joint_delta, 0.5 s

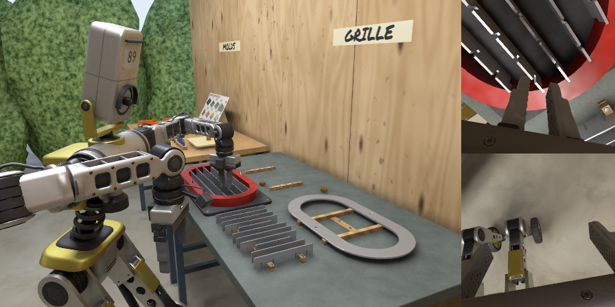R joints 139 70 -126 127 -71 89 -128, 329 -280 156, 0 0 -100, 0 -100 0, 110. L joints 93 83 -90 128 -88 92 116, 324 328 85, 0 0 -100, 95 -32 -1, 21. Torso joints 346. Base. Camera 589 -948 569, -18 95 -27, 98 18 -4

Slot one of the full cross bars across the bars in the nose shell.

R502499501499502502501500 L529338464426508480385500 T499
